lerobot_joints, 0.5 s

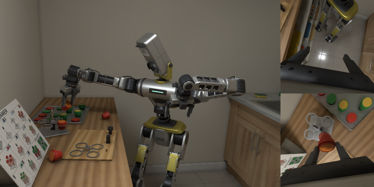R joints 114 66 -97 91 -95 111 117, 435 -441 184, -1 -27 -96, -99 11 -2, 54. L joints 127 55 -110 108 -42 97 -93, 329 199 205, -35 -24 -91, -58 82 0, 110. Torso joints 362. Base. Camera 1490 522 607, -88 -41 -24, -43 90 4
{"right_j1.pos": 113.7, "right_j2.pos": 66.3, "right_j3.pos": -96.9, "right_j4.pos": 91.1, "right_j5.pos": -95.0, "right_j6.pos": 111.1, "right_j7.pos": 117.2, "right_grip.pos": 49, "left_j1.pos": 127.1, "left_j2.pos": 55.3, "left_j3.pos": -109.9, "left_j4.pos": 107.7, "left_j5.pos": -42.0, "left_j6.pos": 96.5, "left_j7.pos": -92.6, "left_grip.pos": 100, "t1.pos": 362.5, "forward.pos": 0.0, "left.pos": 0.0, "turn_left.pos": 0.0}

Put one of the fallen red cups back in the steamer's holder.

{"right_j1.pos": 113.5, "right_j2.pos": 81.2, "right_j3.pos": -89.9, "right_j4.pos": 69.5, "right_j5.pos": -81.7, "right_j6.pos": 107.9, "right_j7.pos": 111.8, "right_grip.pos": 47, "left_j1.pos": 127.1, "left_j2.pos": 55.2, "left_j3.pos": -109.9, "left_j4.pos": 107.6, "left_j5.pos": -42.0, "left_j6.pos": 96.5, "left_j7.pos": -92.6, "left_grip.pos": 100, "t1.pos": 362.5, "forward.pos": 0.0, "left.pos": 0.0, "turn_left.pos": 0.0}
